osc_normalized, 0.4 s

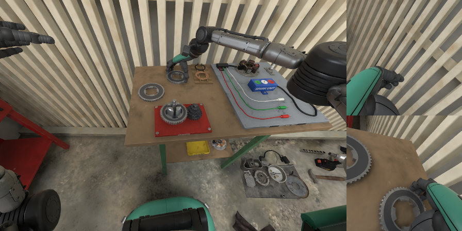R 686 -124 831, -8 -4 -100, 72 69 -9, 96, tips 15 9 126, 21 119 114, 4 120 114, -12 115 115, -29 117 93. L 535 260 1079, 75 -57 -34, -60 -80 2, 96, tips 15 12 123, 21 -106 124, 4 -106 125, -13 -107 122, -28 -104 102. Base. Camera 179 -12 1199, 60 -11 -80, -14 -99 3

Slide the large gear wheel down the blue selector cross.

[-0.001, -0.002, -0.030, 0.000, 0.000, 0.000, -0.68, 0.000, 0.000, 0.000, 0.005, -0.006, 0.006, 0.000, 0.000, 0.000, 0.002, 0.028, -0.009, 0.000, 0.000, 0.000, 0.000, 0.000, 0.000, 0.000, 0.000, 0.000, -1.00, 0.000, 0.000, 0.000, 0.000, 0.000, 0.000, 0.000, 0.000, 0.000, 0.000, 0.000, 0.000, 0.000, 0.000, 0.000, 0.000, 0.000, 0.000]
